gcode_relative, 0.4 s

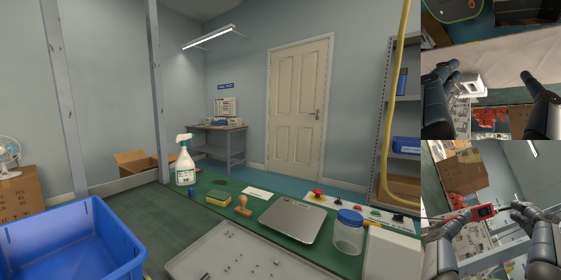R 403 -44 1071, 84 52 18, -3 -29 96, 68, tips 0 -43 146, 12 42 147, -12 42 147. L 266 281 924, 25 -7 -97, 28 96 0, 107, tips 0 63 145, 12 -62 147, -12 -61 147. Base. Camera 1039 -882 1139, -71 -69 -18, -69 72 -3

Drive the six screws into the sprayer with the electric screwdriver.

T1 G91 G1 X13.4 Y-0.8 Z9.6 A21.2 B10.2 C-2.8 S68.5
T2 G91 G1 X0.0 Y0.0 Z0.0 A0.0 B0.0 C0.0 S106.9
